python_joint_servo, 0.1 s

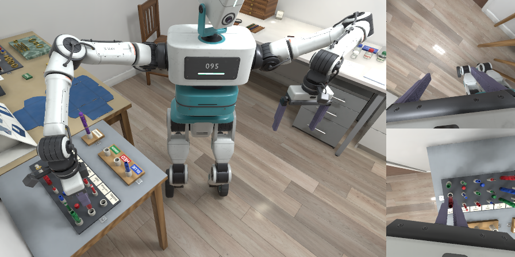R joints -56 135 28 74 -54 66 -112, 525 -433 107, 0 0 -100, -87 -50 0, 14. L joints -17 120 35 126 121 -85 48, 328 295 242, 0 0 -100, 0 -100 0, 128. Torso joints 341. Base. Camera 919 -120 831, -70 6 -71, 4 100 4
right.servo_j([-0.973, 2.357, 0.487, 1.287, -0.946, 1.146, -1.961])
right.gripper.move(0.014)
left.servo_j([-0.295, 2.087, 0.603, 2.198, 2.119, -1.481, 0.835])
left.gripper.move(0.128)
torso.move(0.341)
base.move(0.000, 0.000, 0.000)

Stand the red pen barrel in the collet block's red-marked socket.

right.servo_j([-0.833, 2.309, 0.441, 1.428, -0.981, 1.174, -1.897])
right.gripper.move(0.000)
left.servo_j([-0.293, 2.086, 0.603, 2.199, 2.119, -1.482, 0.836])
